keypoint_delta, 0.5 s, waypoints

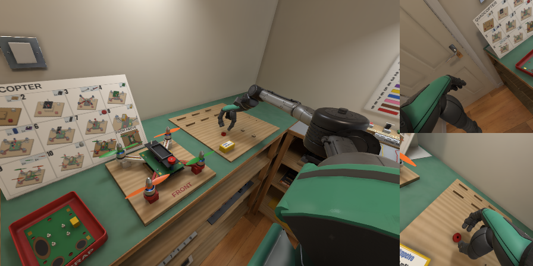R 165 378 696, -2 100 -2, -67 0 75, 29, tips 15 25 124, 23 69 125, 6 69 125, -10 40 66, -21 39 59. L -463 216 -38, -1 100 0, 71 1 -71, 96, tips 15 12 123, 21 -106 124, 4 -106 125, -13 -107 122, -28 -104 102. Base. Head -46 26. Camera 1302, 5 52 85, 99 -10 0

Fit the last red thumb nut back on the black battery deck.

R495500498513500501504502505t500497500i500501500m500501501r500501500l500500500 L500500500 B500500500 E501500
